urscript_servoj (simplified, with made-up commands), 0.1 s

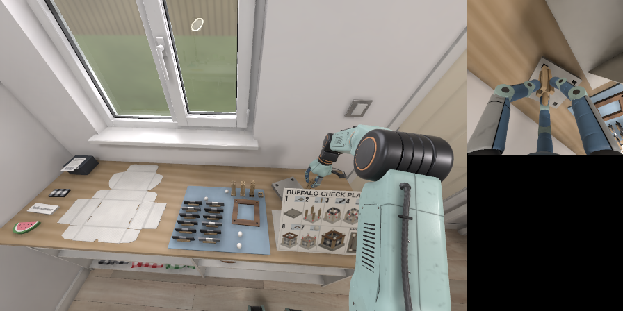R joints 15 45 77 4 52 -133, 566 -157 145, -1 2 -100, -42 91 2, 20, tips 0 -17 146, 17 8 152, -17 8 152. Torso joints 284. Base. Camera 54 215 790, 73 5 -69, 6 -100 0
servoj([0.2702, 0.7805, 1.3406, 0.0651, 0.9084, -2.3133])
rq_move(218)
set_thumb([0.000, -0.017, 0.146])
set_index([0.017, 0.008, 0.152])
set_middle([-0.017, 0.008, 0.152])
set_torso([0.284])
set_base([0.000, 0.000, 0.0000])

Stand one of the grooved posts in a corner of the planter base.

servoj([0.2681, 0.7797, 1.3486, 0.0619, 0.8953, -2.3049])
rq_move(245)
set_thumb([0.000, -0.017, 0.147])
set_index([0.006, 0.006, 0.149])
set_middle([-0.006, 0.006, 0.149])
set_base([0.000, 0.000, -0.0001])
